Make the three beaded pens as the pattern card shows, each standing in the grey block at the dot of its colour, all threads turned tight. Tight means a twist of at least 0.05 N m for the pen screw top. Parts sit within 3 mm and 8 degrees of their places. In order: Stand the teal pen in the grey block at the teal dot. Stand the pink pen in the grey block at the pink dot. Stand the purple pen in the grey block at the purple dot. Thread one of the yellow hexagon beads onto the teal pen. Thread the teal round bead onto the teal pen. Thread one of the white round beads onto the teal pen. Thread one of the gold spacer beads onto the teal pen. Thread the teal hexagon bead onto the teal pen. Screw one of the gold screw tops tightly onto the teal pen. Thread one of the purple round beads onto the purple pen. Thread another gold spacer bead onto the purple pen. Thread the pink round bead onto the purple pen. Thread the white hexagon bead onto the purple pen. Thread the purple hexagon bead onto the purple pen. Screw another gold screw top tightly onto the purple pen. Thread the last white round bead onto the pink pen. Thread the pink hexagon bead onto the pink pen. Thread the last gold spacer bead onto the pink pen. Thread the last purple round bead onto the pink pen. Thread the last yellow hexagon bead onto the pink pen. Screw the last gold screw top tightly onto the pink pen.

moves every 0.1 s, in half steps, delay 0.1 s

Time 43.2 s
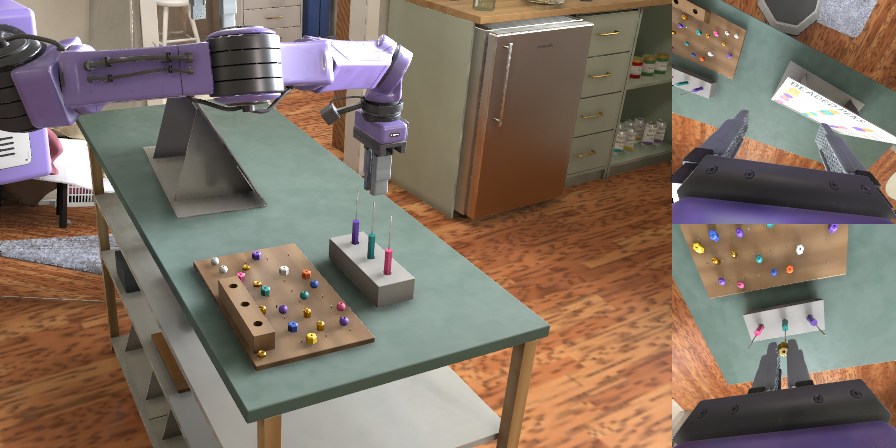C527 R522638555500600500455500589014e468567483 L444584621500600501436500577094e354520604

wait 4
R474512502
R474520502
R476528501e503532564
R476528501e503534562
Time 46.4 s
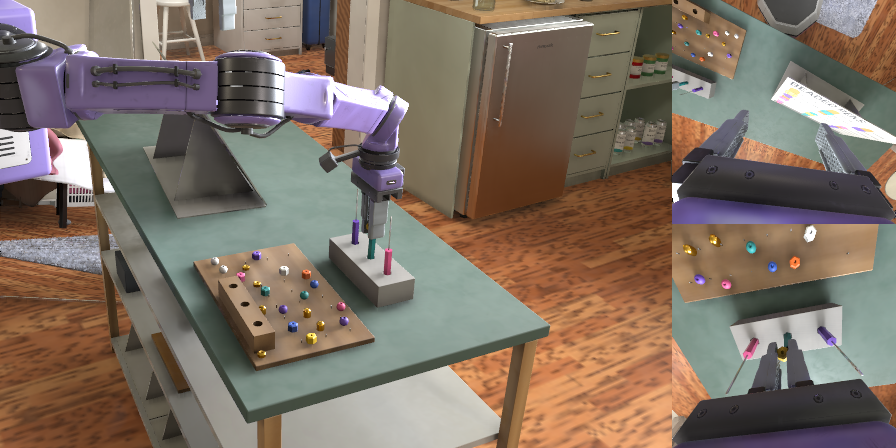C527 R522658554499600500454500589014e469575485 L444584621500600501436500577094e354520604

hold
R472504504
hold
hold
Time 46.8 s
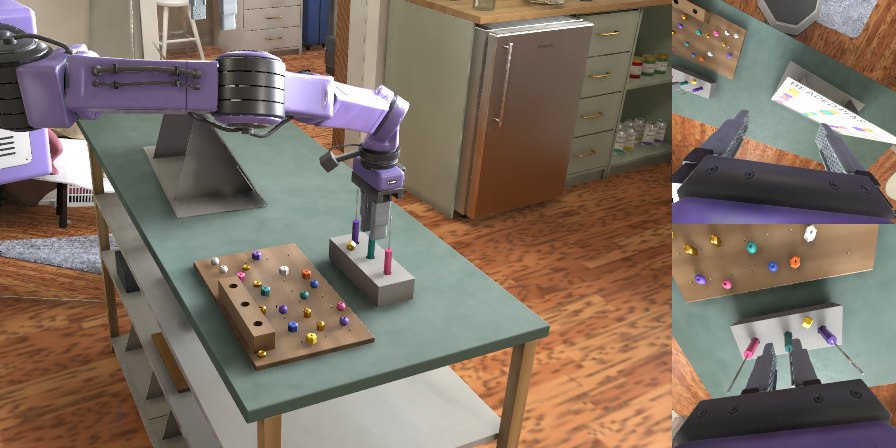C527 R522658554499600500455500589024e469575485 L444584621500600501436500577094e354520604

hold
hold
hold
hold
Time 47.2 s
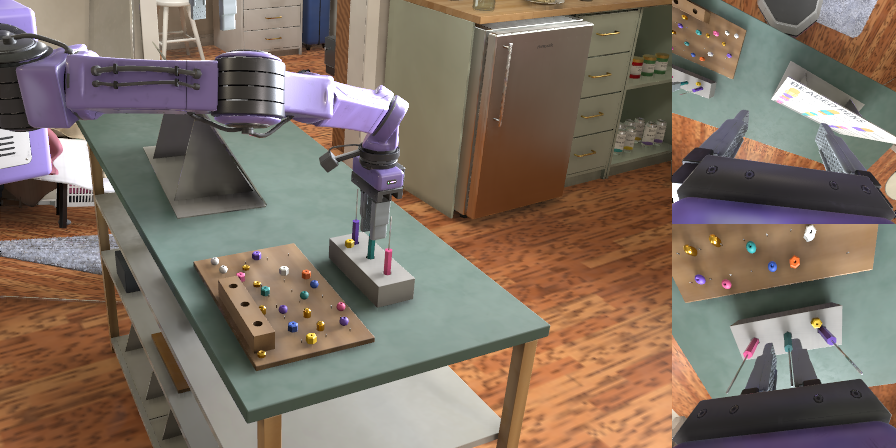C527 R522658554499600500455500589024e469575485 L444584621500600501436500577094e354520604

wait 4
R467500497500492500500
R460496490501492496500
R449492481503490492500e499508496
R436492479506486487500
R437498495510480482500
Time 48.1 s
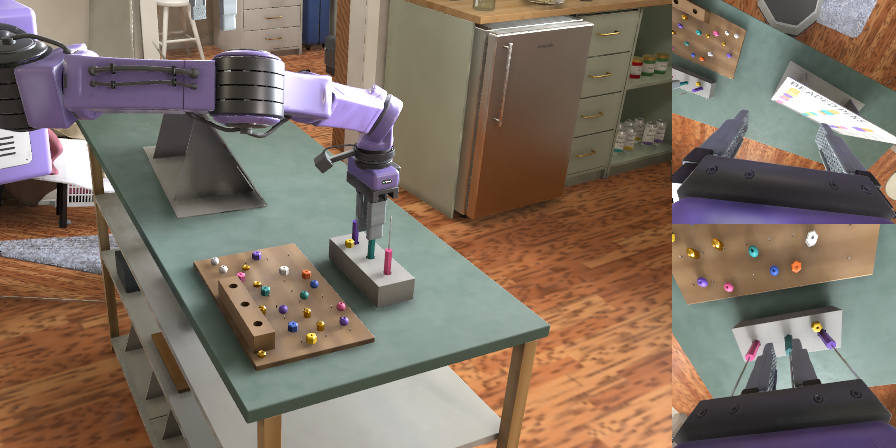C527 R519658553502600501453500588024e469574481 L444584621500600500436500577094e354520604

R443508514513474478500
R456516531517472475500
R467520537517472475500
R475524538517474479500
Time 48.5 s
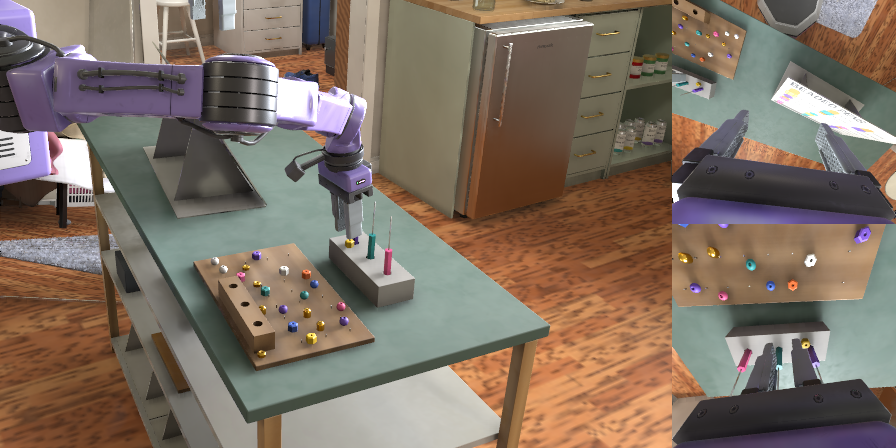C527 R511658555512599508443500582024e468573473 L444584620500600501436500577094e354520604

R485526535514478484500
R495524523510486488500
R502522514
R503514506
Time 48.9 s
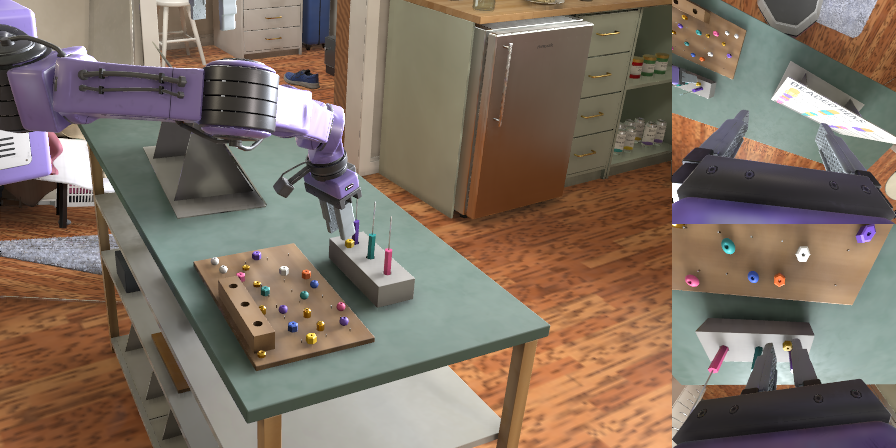C527 R508662561521596519432500574024e468575473 L444584621500600501436500577094e354520604

hold
hold
hold
hold
hold
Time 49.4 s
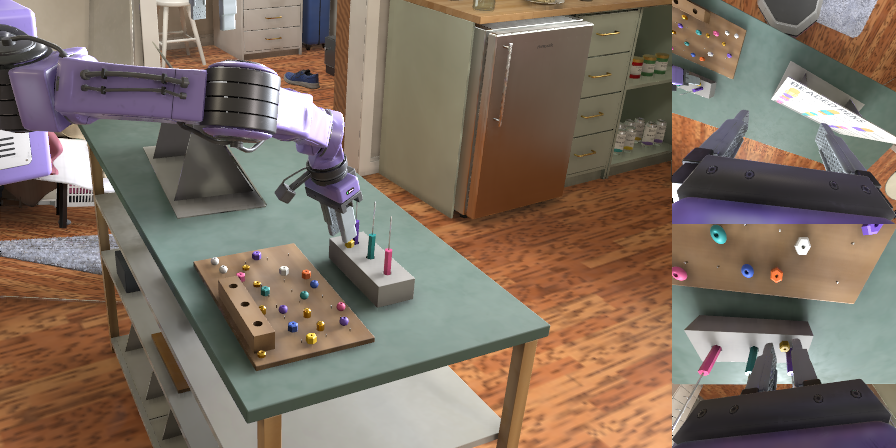C527 R509664562522596520432500573024e468575474 L444584621500600501436500577094e354520604

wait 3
R502512498
R506522501
R508530503e507534562 Le549542517
R507530503
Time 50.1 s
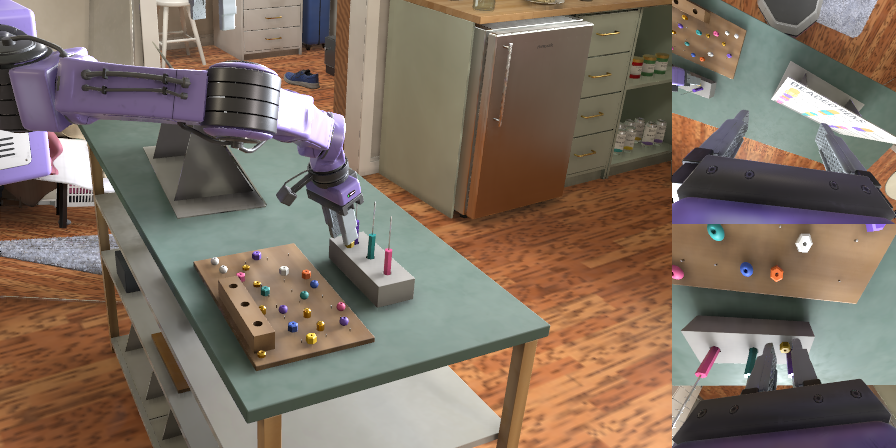C527 R510665563521596520432500573024e468576475 L444584621500600501436500577094e354520604

R504522501
R502516498
hold
hold
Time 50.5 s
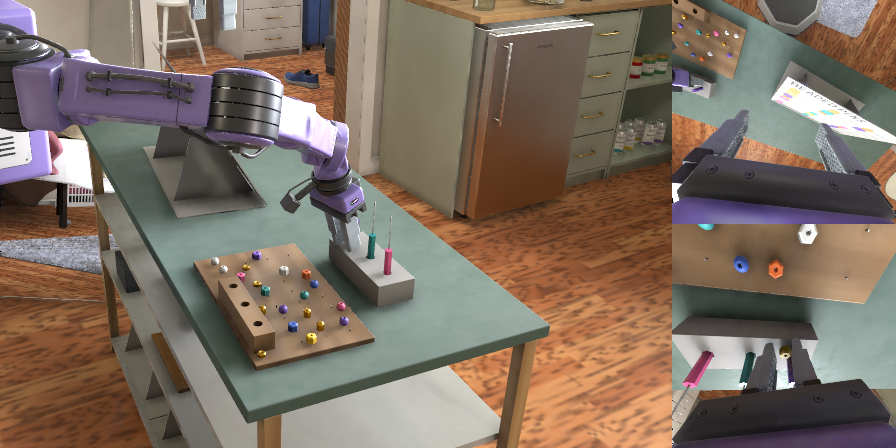C527 R511669564521596520432500573024e469578477 L444584621500600501436500577094e354520604

hold
hold
hold
R497500496
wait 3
R497500494500500500486
hold
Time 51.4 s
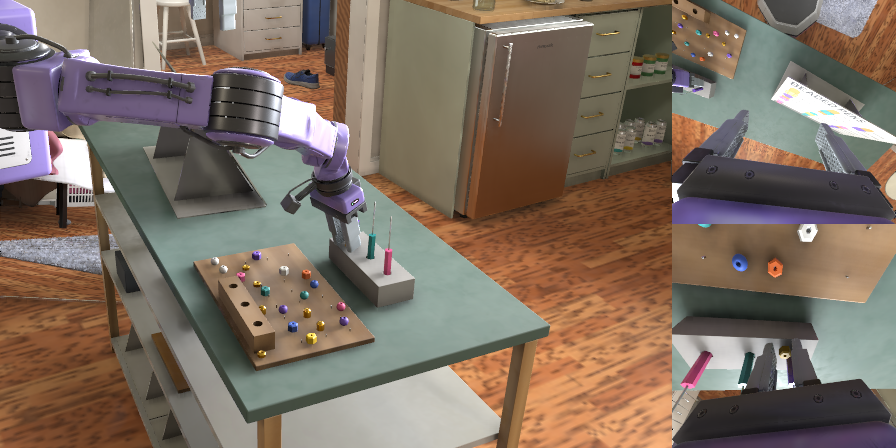C527 R511669564521596520432500573024e469578477 L444584621500600501436500577094e354520604

hold
hold
hold
R495494493498500498495
R493484491
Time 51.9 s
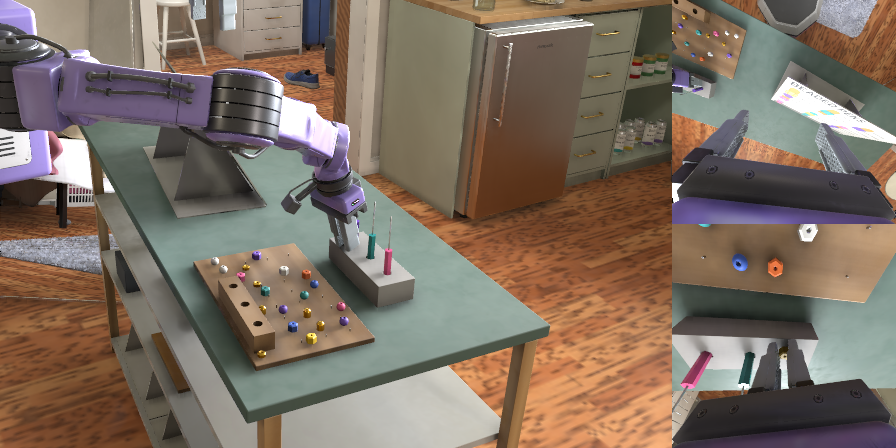C527 R511669564521596520432499573015e469578477 L444584621500600501436500577094e354520604

R490466487
R490446483500504500500
R496418474500514500500
R505396467500526500500
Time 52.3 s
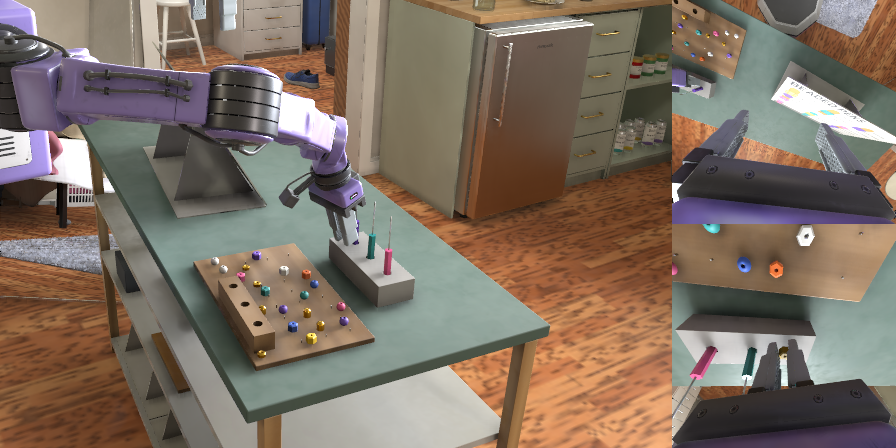C527 R511665563522595520432500573015e469576475 L444584621500600501436500577094e354520604

R512382460498534500500e499468506
R518382459498538500500
R531400463498534500500
R542424472498526500500
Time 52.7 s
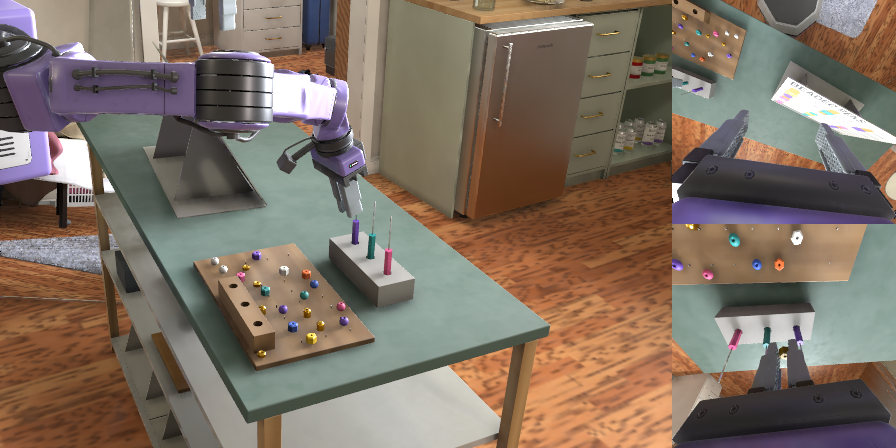C527 R512648558525595517444500583015e467570468 L444584621500600501436500577094e354520604

R544456480
R536478487498508500500
hold
R509498495
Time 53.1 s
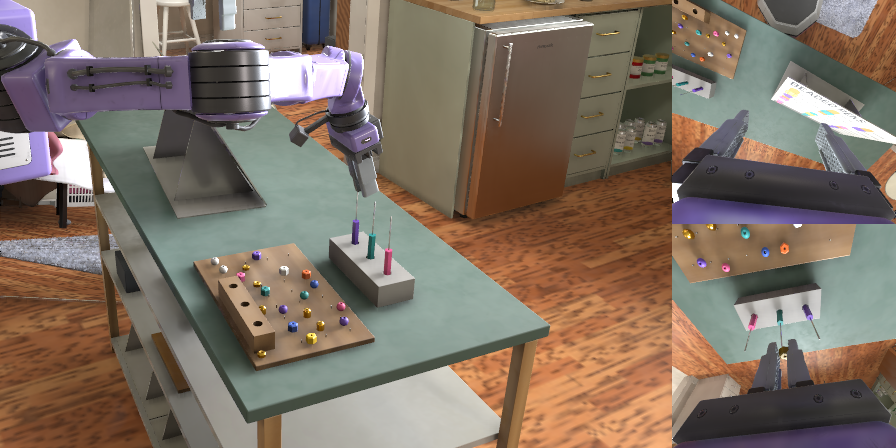C527 R519638555526596514454500589015e466567467 L444584621500600501436500577094e354520604

hold
R497500494
hold
hold
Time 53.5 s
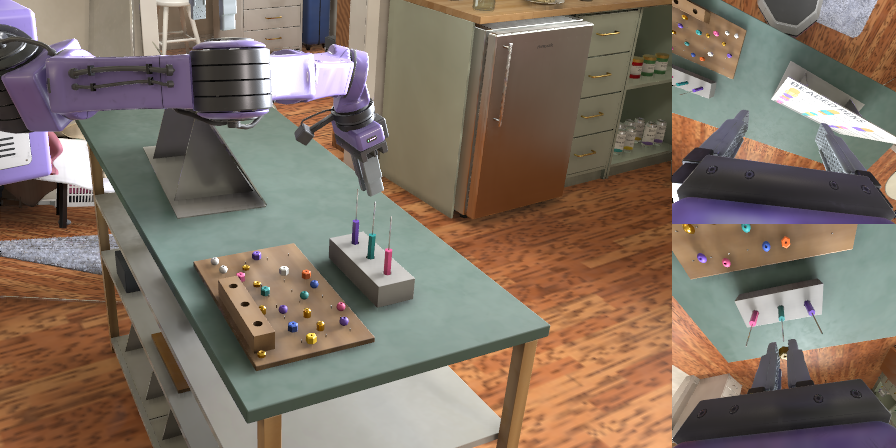C527 R520638555526596513454500589015e466567468 L444584621500600501436500577094e354520604

hold
hold
R497500494
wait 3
R499510494
R499518496
R499524496
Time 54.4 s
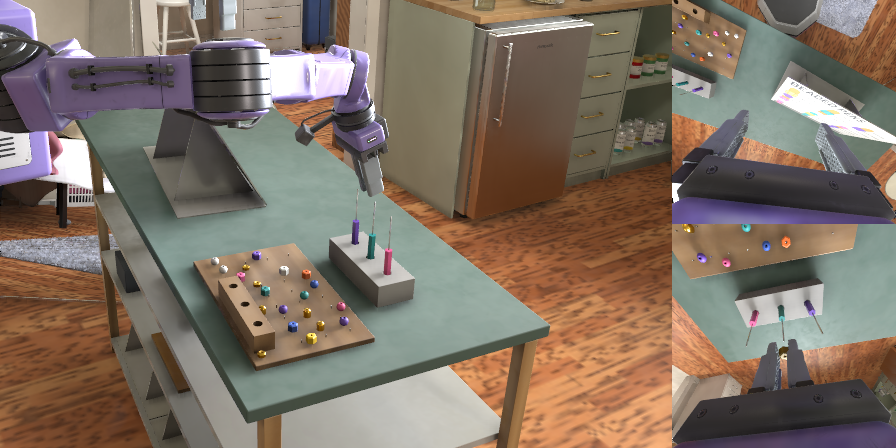C527 R521638555526596513454500589015e466567468 L444584621500600501436500577094e354520604

R499524496
R497524494
R495524493
R495528493
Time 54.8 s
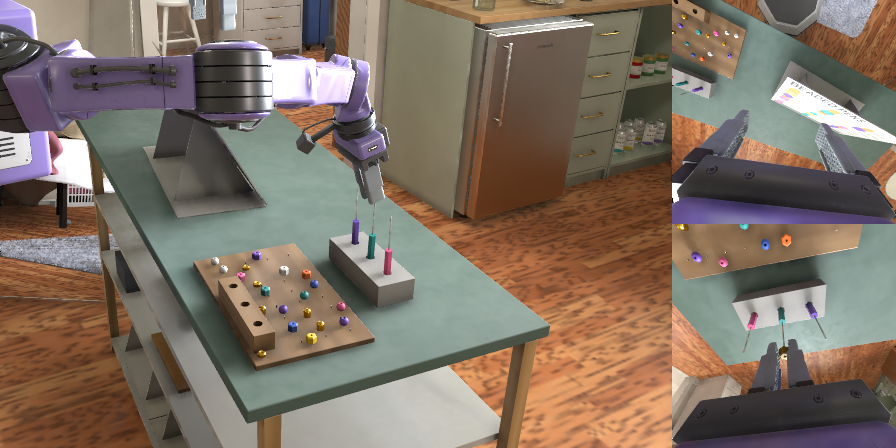C527 R521642556526596513454500589015e467568469 L444584621500600501436500577094e354520604

R495534493e514526557
R495546493e514530559
R495558493e515534561
R495562493e512534559
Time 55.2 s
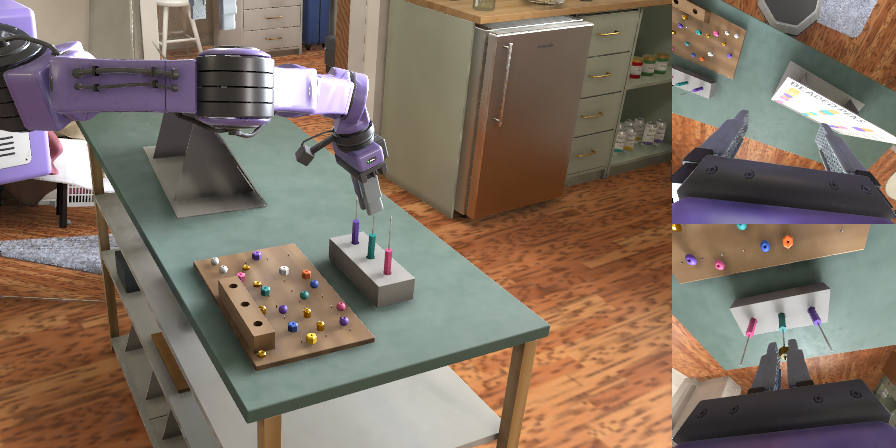C527 R521648555526596513454500589015e467570470 L444584621500600501436500577094e354520604

R495556493
R495544493
R495530495
R495518495
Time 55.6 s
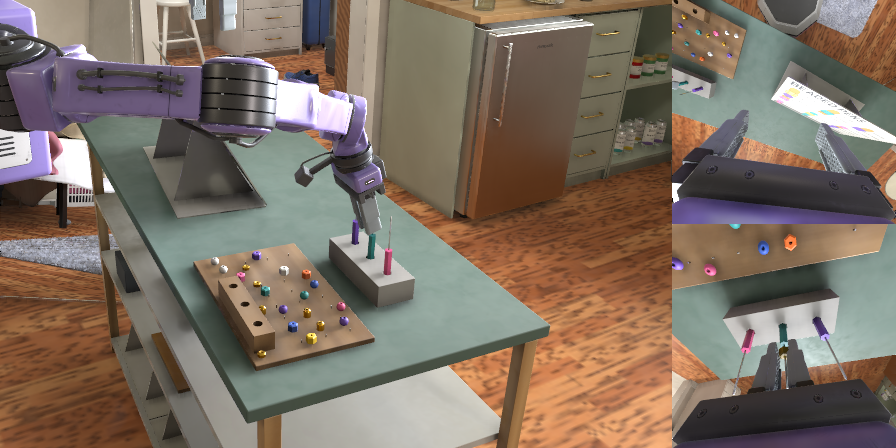C527 R521657555526596513454500589015e468573471 L444584621500600501436500577094e354520604

hold
hold
hold
hold
R497500492498500500510
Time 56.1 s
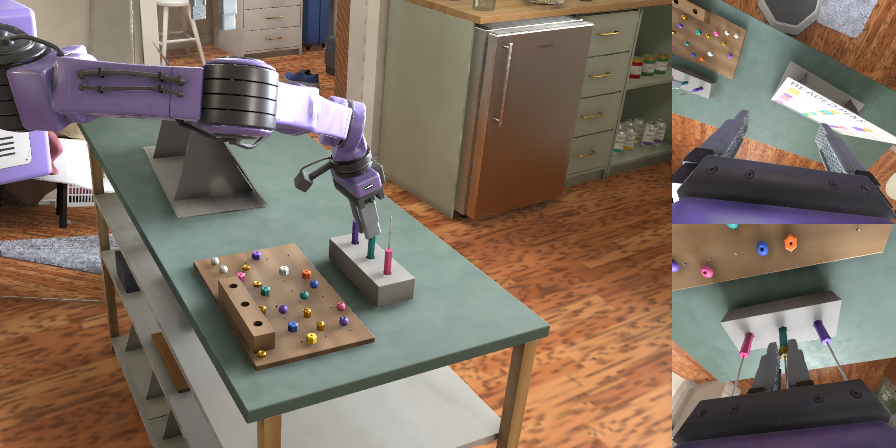C527 R520658555526596514454500589015e468574472 L444584621500600501436500577094e354520604

R497500492498500500508
hold
R497500494
R497494494
R497482494
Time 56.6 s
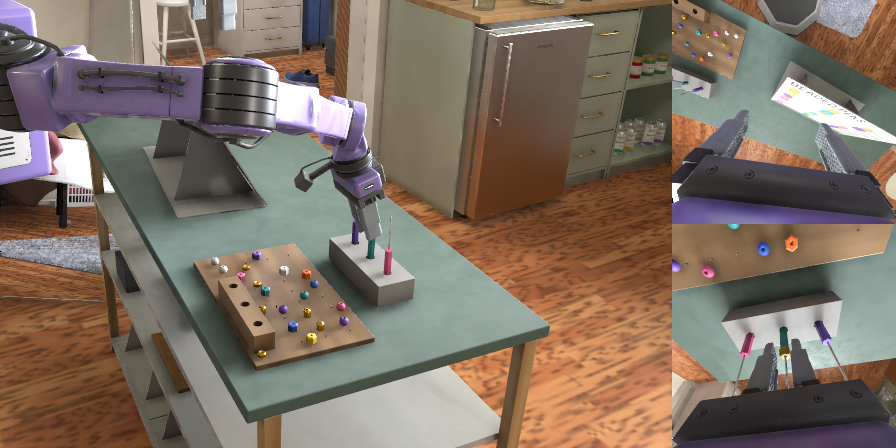C527 R520658555526596513454500589023e468574472 L444584621500600501436500577094e354520604

R482472488
R458464476498498502500
R433480457495492509500
R416506437488484518500e499512490
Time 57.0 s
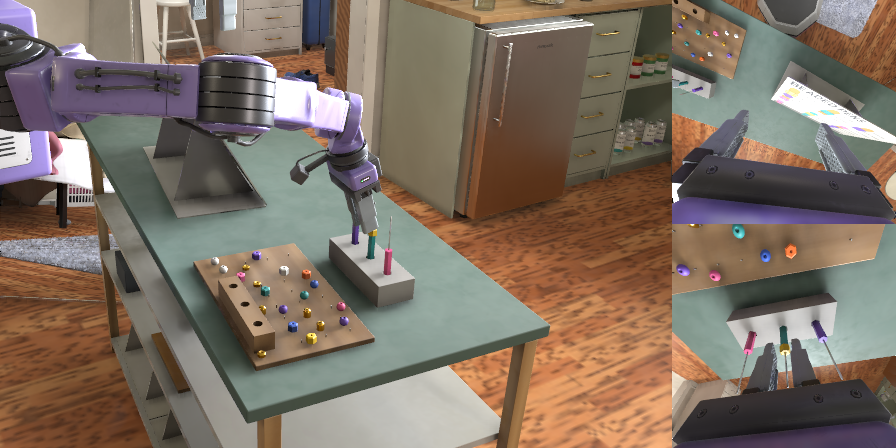C527 R516653553525596513453500588023e467571467 L444584621500600500436500577094e354520604

R410538424483476525500e499518494
R412560420480472531500e503522506
R420570421478472529500e507522517
R427576426480476527500e510524529
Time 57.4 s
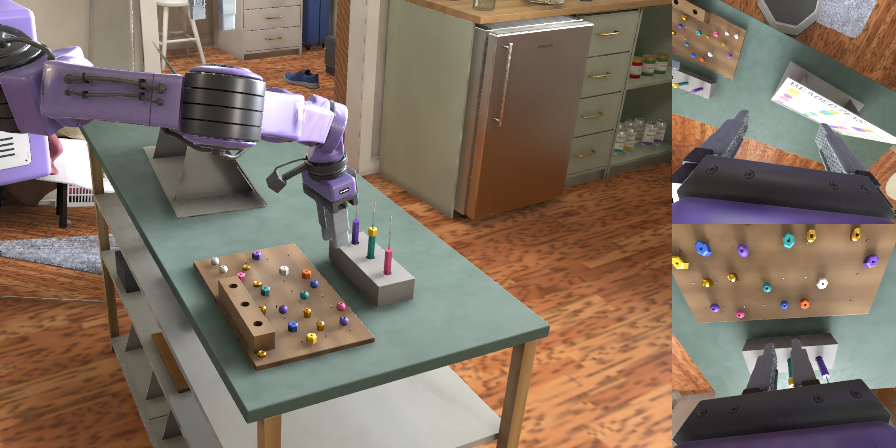C527 R504659543512599508443500582023e465573461 L444584620500600501436500577094e354520604

R441572438483482521500e513524534
R457560454
R473542469
R485524482496498503500
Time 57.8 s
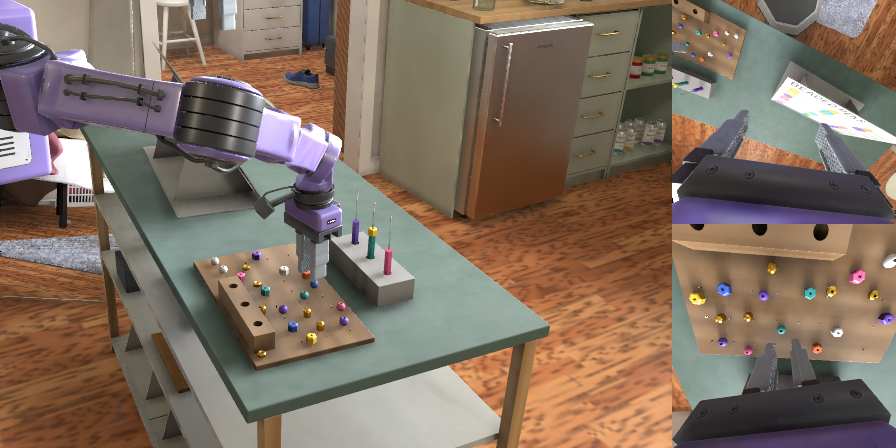C527 R495670535501600501435500576023e464576459 L444584621500600501436500577094e354520604

hold
R495504493
hold
hold
hold
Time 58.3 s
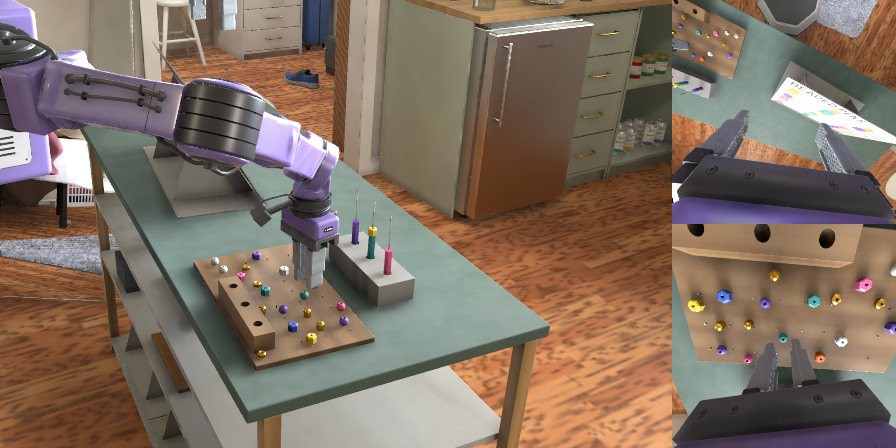C527 R494672534500600500435500576023e464577459 L444584621500600501436500577094e354520604

hold
hold
R497500492
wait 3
R497518494
R497532494
R497540494
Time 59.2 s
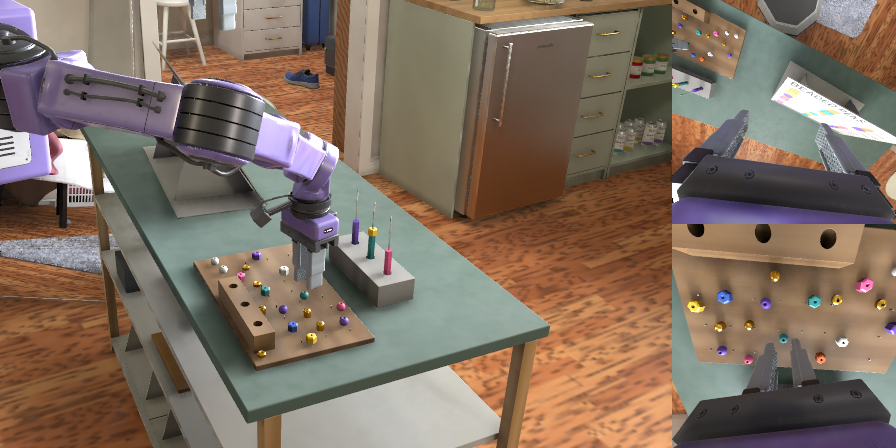C527 R494673534500600500435500576023e464577459 L444584621500600501436500577094e354520604

R497534494
R497524494
R495516495
R497510494
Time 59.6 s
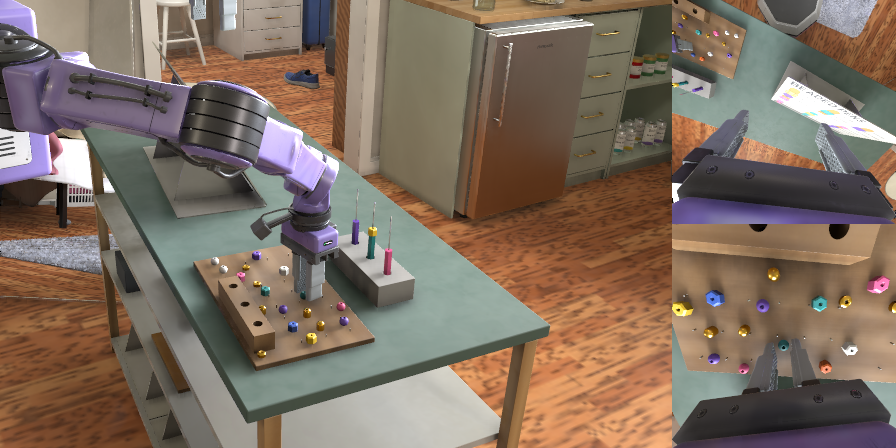C527 R494678534500600500435500576023e465579461 L444584621500600501436500577094e354520604

R497504494
hold
hold
R497500494500500500487
hold
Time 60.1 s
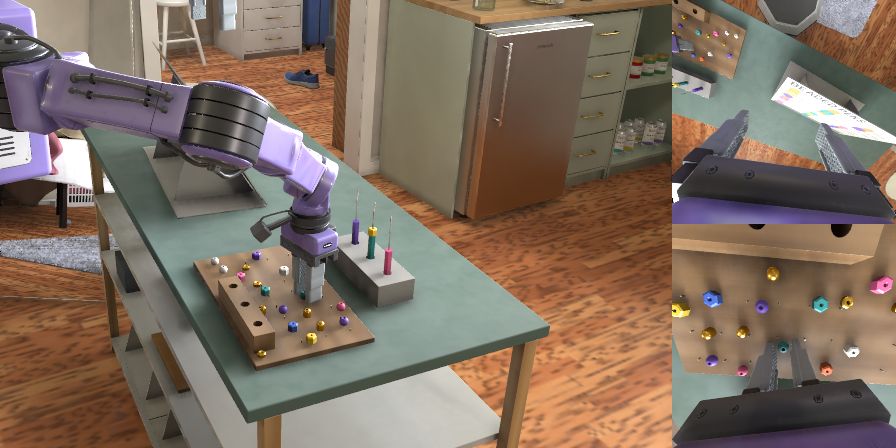C527 R494679534500600500435500576023e465579462 L444584621500600501436500577094e354520604

hold
hold
hold
R497496494500500498497
R497486494
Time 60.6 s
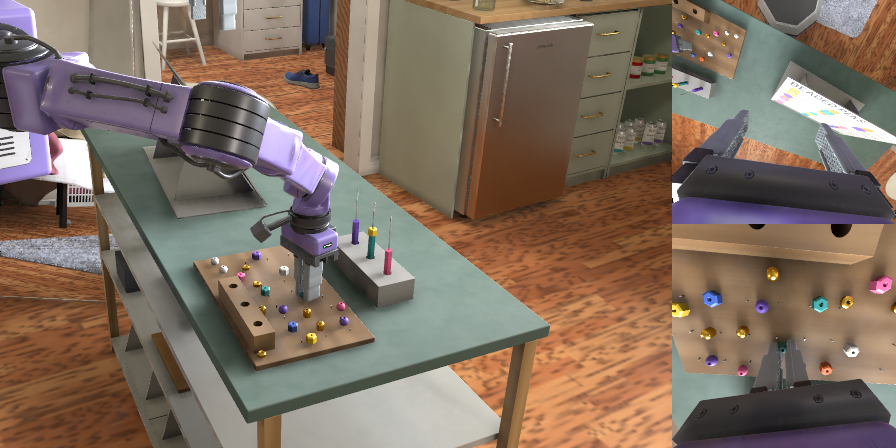C527 R494679534500600500435500576012e465579461 L444584621500600501436500577094e354520604

R499466496
R504444499498502500500
R520424511498506500500e514488542
R536410525498512500500
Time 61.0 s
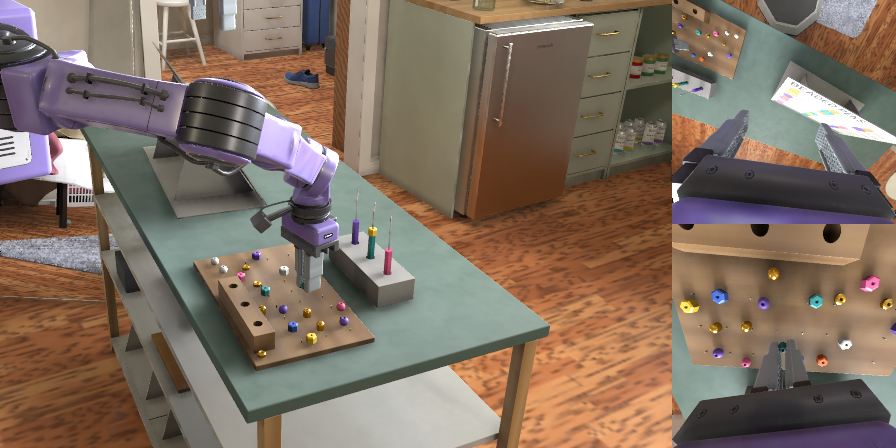C527 R495673534500600500435500576011e465577460 L444584621500600501436500577094e354520604

R550404535500516500500
R555402543500518500500
R559400544500518500500
R559400546498518500500
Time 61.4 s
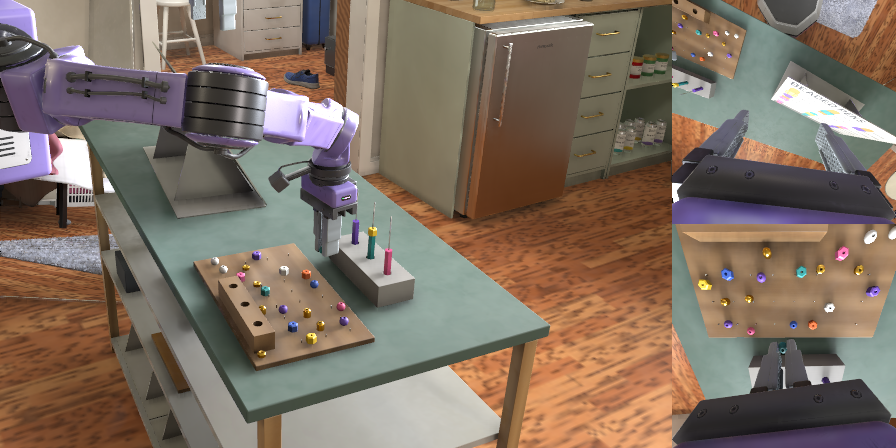C527 R503658540500600500442500582011e465573462 L444584621500600501436500577094e354520604

R561404546498518500500e520478612
R558414550498516500500e518484623
R552436555498512500500e515498633
R546462556
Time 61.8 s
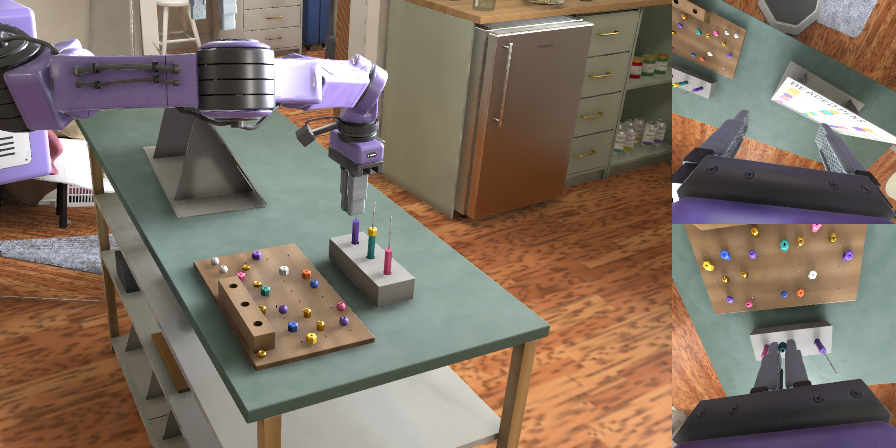C527 R513643549500600500450500587011e467568471 L444584621500600501436500577094e354520604

R533484546
R517498534
R501502518500496500500
R491504507
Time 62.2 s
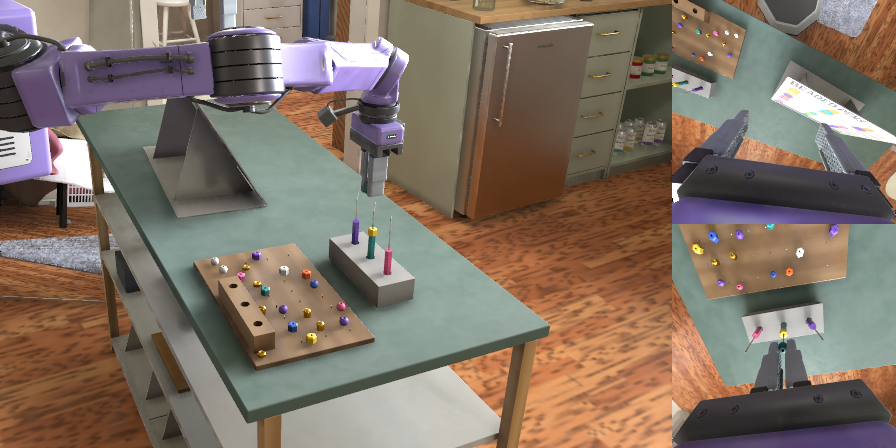C527 R521639556499600499454500589011e468567483 L444584621500600501436500577094e354520604

hold
hold
R476506501
R474506502498494502500
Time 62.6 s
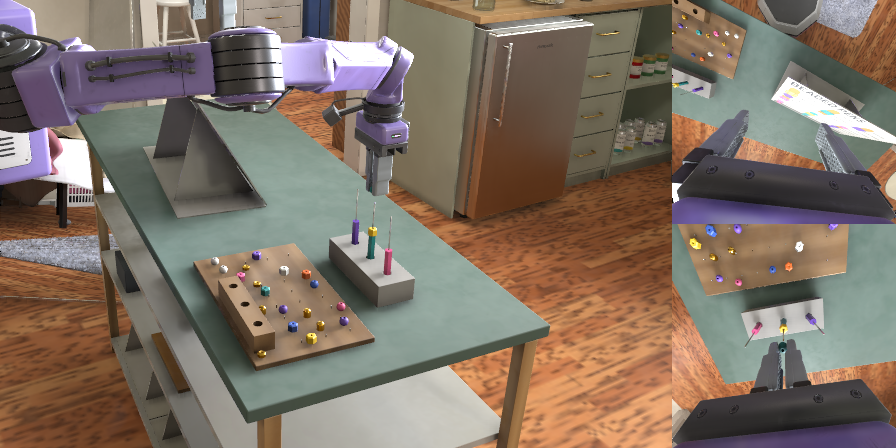C527 R523639556500600500454500589011e469567484 L444584621500600501436500577094e354520604

hold
hold
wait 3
R473506506
hold
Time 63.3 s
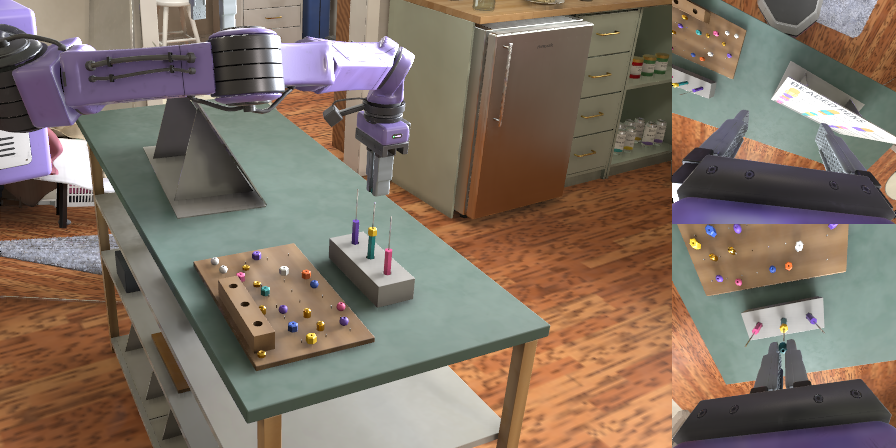C527 R523639556500600500454500589011e469567484 L444584621500600501436500577094e354520604

hold
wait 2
R472514502
R472522504
R472528504
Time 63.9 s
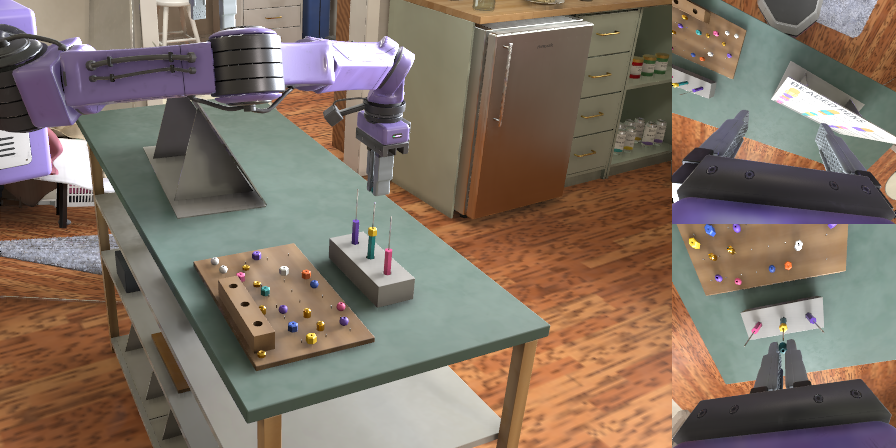C527 R523639556500600500454500589011e469567485 L444584621500600501436500577094e354520604

R472528504
R472528502
R472528502
R470530502
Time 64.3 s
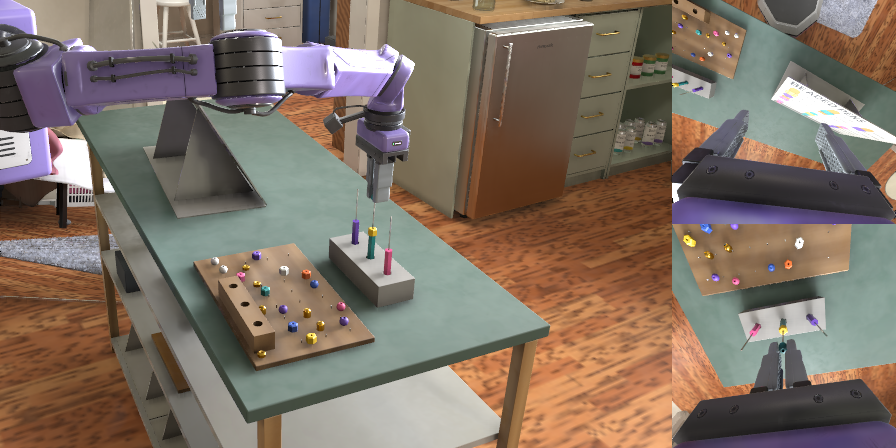C527 R523643557500600500454500589011e469568485 L444584621500600501436500577094e354520604

R470534504
R470542504
R470550504
R468552505
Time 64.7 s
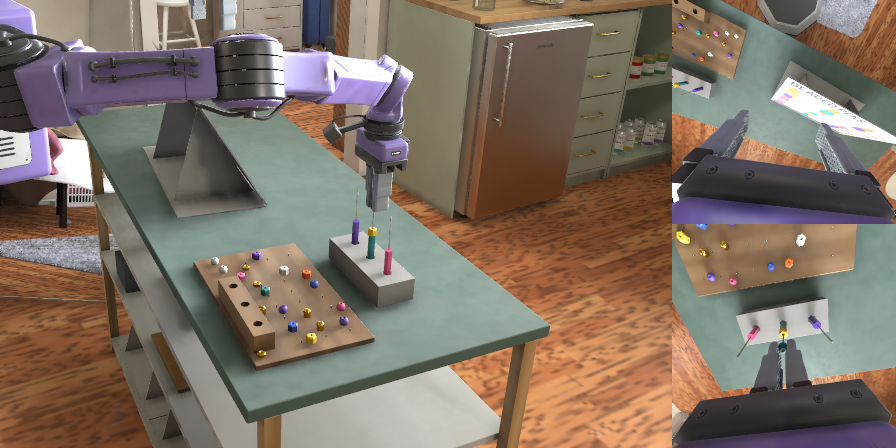C527 R523647557500600500454500589012e469570486 L444584621500600501436500577094e354520604

R468548503
R470538502
R468528503e499542561
R468520503
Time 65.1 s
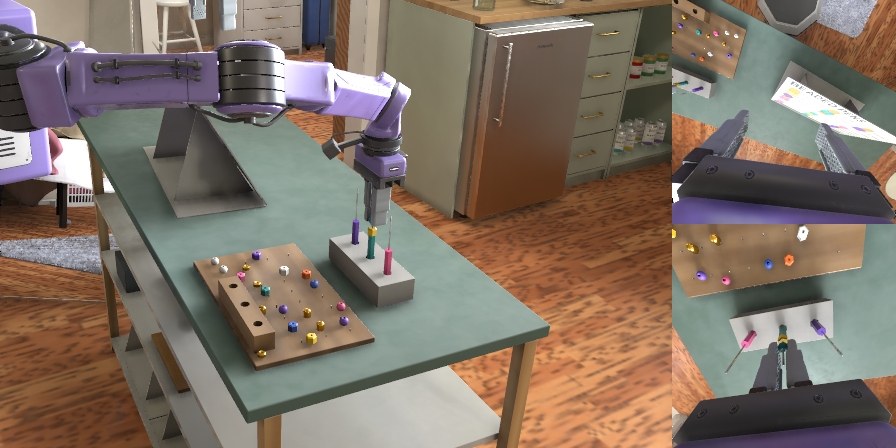C527 R523654557500600500454500589013e469572488 L444584621500600501436500577094e354520604

hold
hold
hold
hold
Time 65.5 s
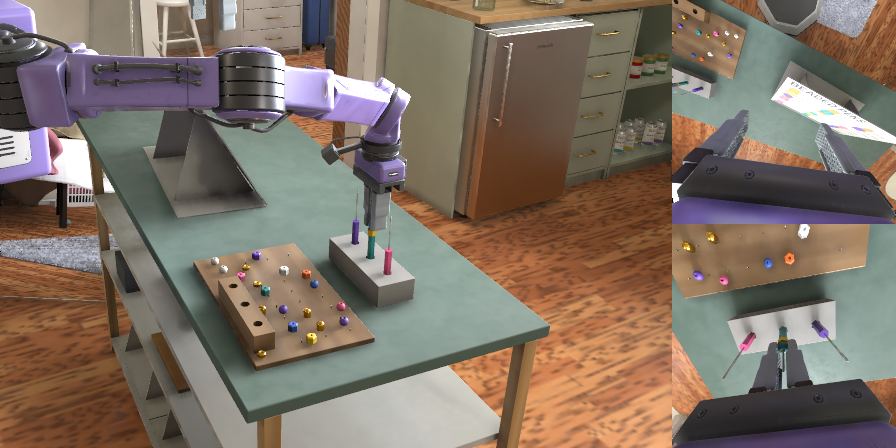C527 R523656556500600500455500589013e469574487 L444584621500600501436500577094e354520604

R468506505499492504510
R468506505499492504509
hold
hold
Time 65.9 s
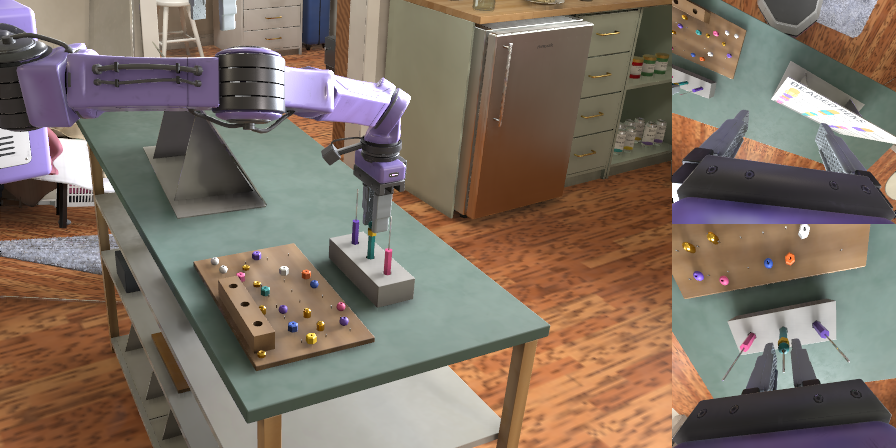C527 R523656556500600500455500589023e469574487 L444584621500600501436500577094e354520604

hold
R468494505
R466484503
R456472490498494500500
R438468479498496500500
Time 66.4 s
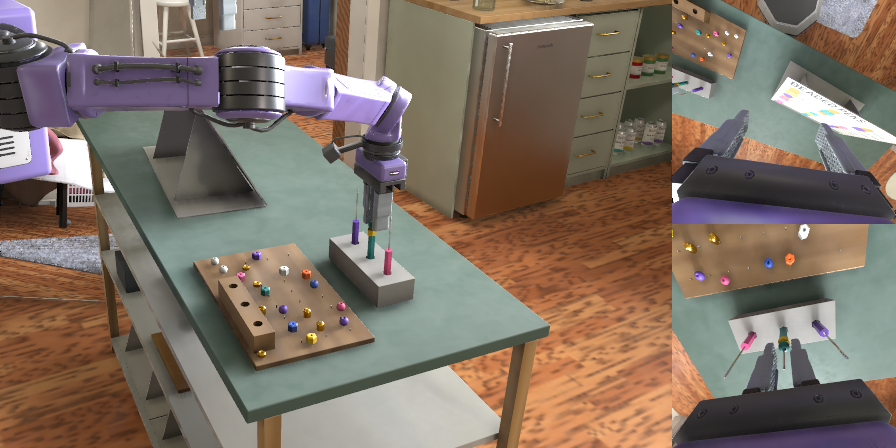C527 R523655556499600500455500589022e469573487 L444584621500600501436500577094e354520604

R413480470500498500500
R389500472500500500500e499498480
R370522478e500508488
R363536487
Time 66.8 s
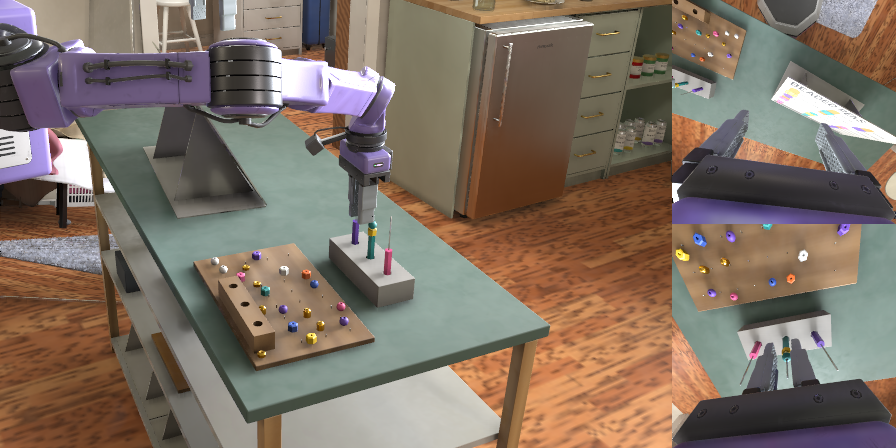C527 R514651553501600501456500590022e468569478 L444584620500600500436500577094e354520604

R366542493
R370544494498502500500
R370544494
R368544495e507514537
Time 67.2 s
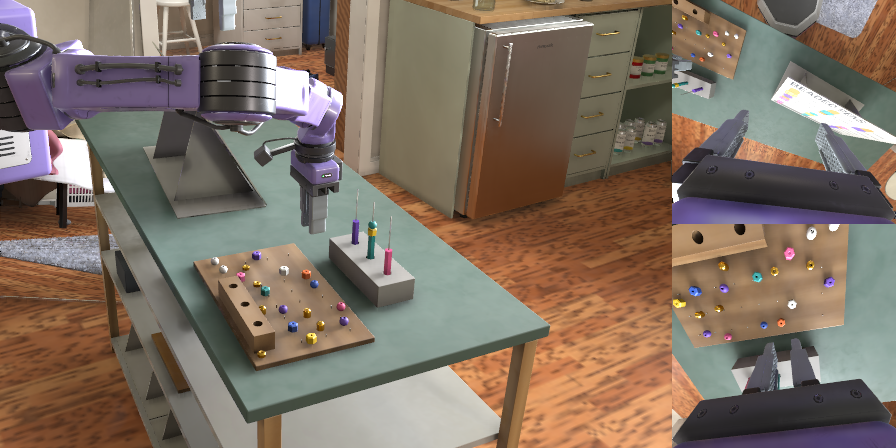C527 R493656552501600500455500589022e467569472 L444584621500600500436499577094e354520604

R370544494498502502500e509516545
R372546494e509518551
R382548495500502502500e510520553
R394550495
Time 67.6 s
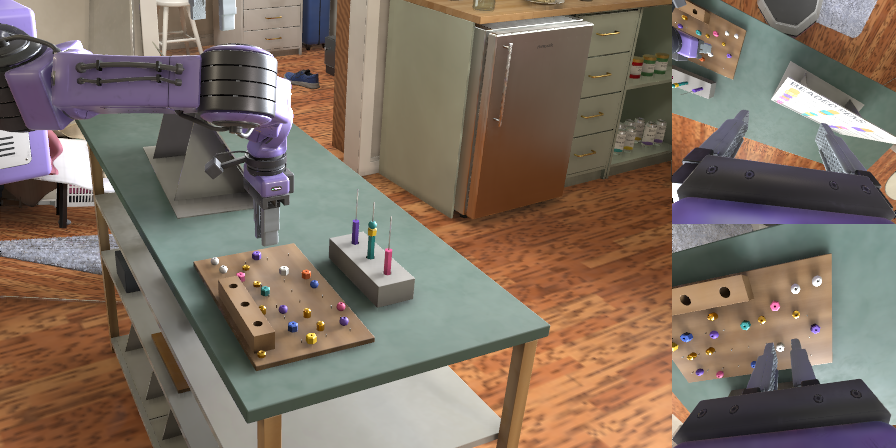C527 R473663552500600500456500590022e468570473 L444584621500600501436499577094e354520604

R419544496
R443536494
R467524495
hold
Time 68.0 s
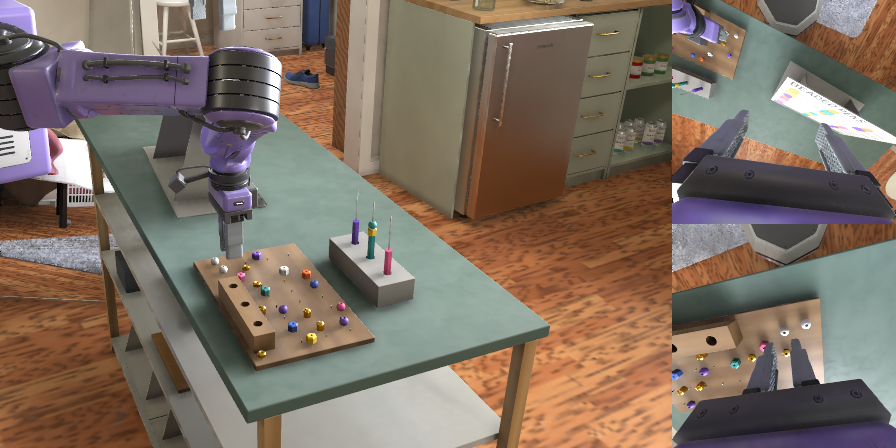C527 R459670553500600500457500590022e469572477 L444584621500600501436499577094e354520604

hold
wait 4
R499502494
hold
hold
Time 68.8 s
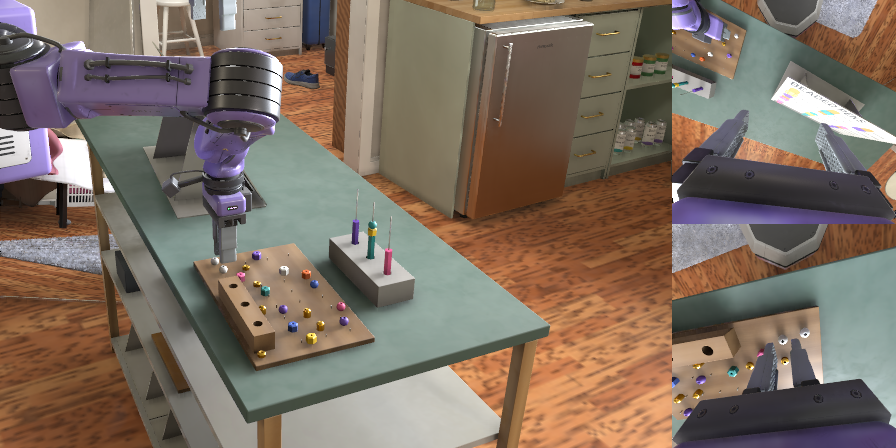C527 R457672552500600500457499590022e469573478 L444584621500600501436500577094e354520604

hold
R497516494
R497532494
R497540494
